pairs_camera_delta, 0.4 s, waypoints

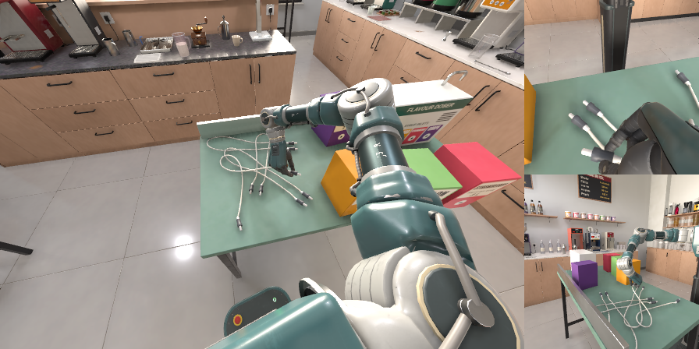R 119 -11 696, 54 54 64, -35 84 -42, 1, tips 14 36 124, 16 59 125, 7 45 63, -10 43 56, -22 41 51. Base. Camera 609, 0 -61 -80

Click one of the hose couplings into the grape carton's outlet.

position x=+98 y=-54 z=+29 rotation rx=+8.0 ry=-14.5 rz=-16.3 grip=-1 thumb thumb_x=+5 thumb_y=+28 thumb_z=-12 index index_x=+5 index_y=-26 index_z=-12 middle middle_x=+0 middle_y=+0 middle_z=+0 ring ring_x=+0 ring_y=+0 ring_z=+0 little little_x=+1 little_y=-1 little_z=+1 | base forward=+0 left=+0 turn_left=+0.0
